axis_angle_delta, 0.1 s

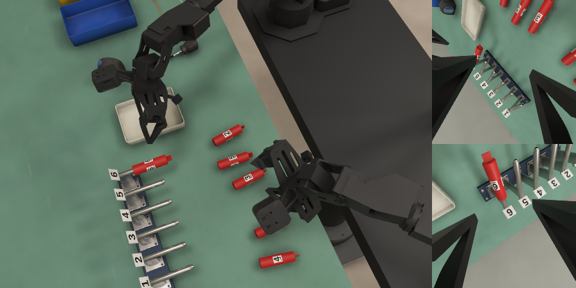R 573 -136 197, 39 37 -84, 3 91 42, 66. L 392 60 226, 39 -51 -77, -20 77 -61, 64. Camera 539 284 976, -11 -39 -91, -94 35 -4

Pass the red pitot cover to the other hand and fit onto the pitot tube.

right position: -0.8 -0.5 1.4
left position: 0.0 0.0 0.0; rotation: -0.54 -0.09 -0.84 0.1
